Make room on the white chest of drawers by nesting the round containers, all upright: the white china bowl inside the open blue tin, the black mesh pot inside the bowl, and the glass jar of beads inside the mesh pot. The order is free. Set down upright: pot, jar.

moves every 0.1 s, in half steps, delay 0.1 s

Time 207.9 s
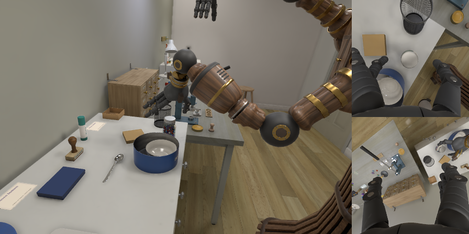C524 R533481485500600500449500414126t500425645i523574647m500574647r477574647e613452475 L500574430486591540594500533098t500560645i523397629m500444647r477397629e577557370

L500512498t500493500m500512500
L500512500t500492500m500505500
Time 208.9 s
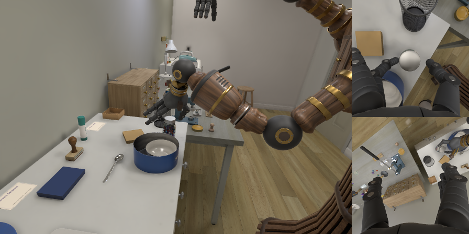C524 R533481485500600500449500414126t500425645i523574647m500574647r477574647e613452475 L500581430486591540594500533059t500544645i523399630m500467646r477400631e579559370

Lt500498500i500498498
hold
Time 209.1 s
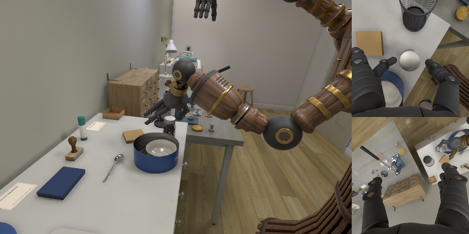C524 R533481485500600500449500414126t500425645i523574647m500574647r477574647e613452475 L500581430486591540594500533064t500543645i523401632m500461646r477397629e579559370

hold
L502498500t500496500i500496497m500504500
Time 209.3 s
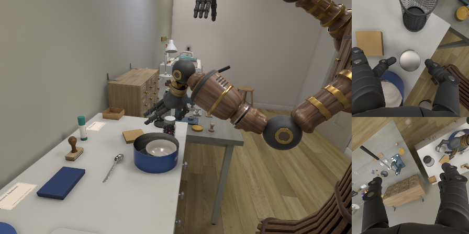C524 R532481485500600500449500414126t500425645i523574647m500574647r477574647e613452475 L500581430486591540594500534064t500542645i523401632m500461646r477397629e579559369

R502498498 Lt500488500m500512500
R502498502 Lt500488500m500512500
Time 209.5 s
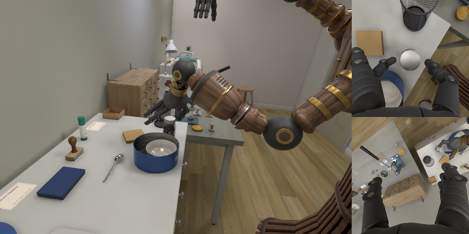C524 R533481485500600500449500414126t500425645i523574647m500574647r477574647e613452475 L500581430486591540594500533060t500540645i523400631m500463646r477397629e579559370

Lt500488500m500512500
Lt500488500m500499500
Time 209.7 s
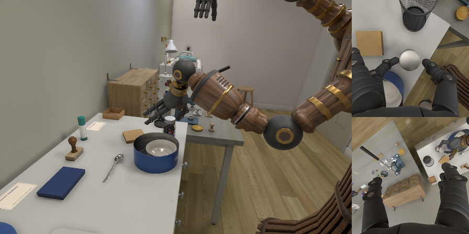C524 R533481485500600500449500414126t500425645i523574647m500574647r477574647e613452475 L500581430486591540594500533047t500534645i523398630m500469646r477397629e579559370

Lt500497499m500505499r500501501
Lt500492497i500504503m500517495r500505504
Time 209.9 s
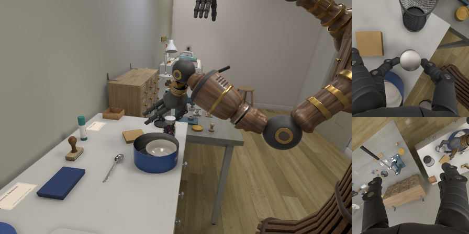C524 R533481486500600500449500414126t500425645i523574647m500574647r477574647e613451475 L500581430486591540594500533043t500530646i523397629m500470647r477397629e579559370

Lt500488496i500506505m500529491r500506505
L500498498t500485495i500506505m500528490r500506505
